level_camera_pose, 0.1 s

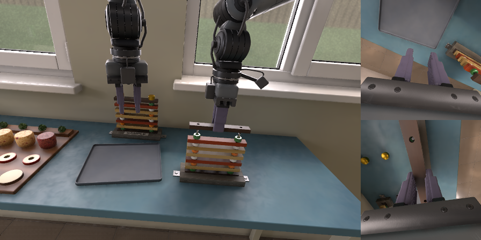R 120 240 461, -1 100 -4, -4 -4 -100, 21. L -125 206 469, 0 100 0, 96 0 28, 30. Base. Camera 429, 3 45 89, 100 -6 0
R530560365499600496496496400021 L469551367500600500596500528030 B500500500

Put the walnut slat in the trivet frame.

R530560365501600496496496400000
